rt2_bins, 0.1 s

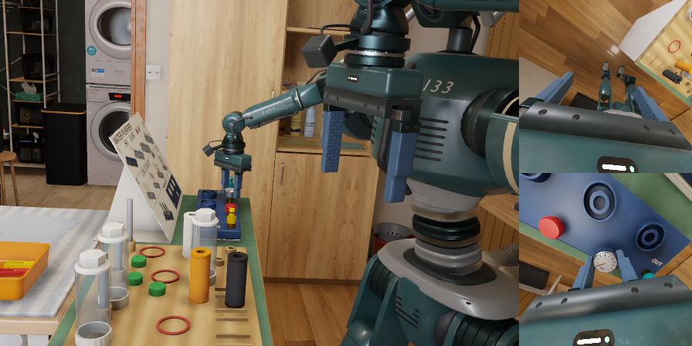R 132 -687 68, 0 0 -100, 38 -93 0, 39. L 362 207 374, 0 0 -100, 0 -100 0, 110. Base. Camera 713 658 515, -43 -87 -25, -90 43 7

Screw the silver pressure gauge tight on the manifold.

0 128 128 128 128 128 129 137 128 128 128 128 128 128 0 128 128 128
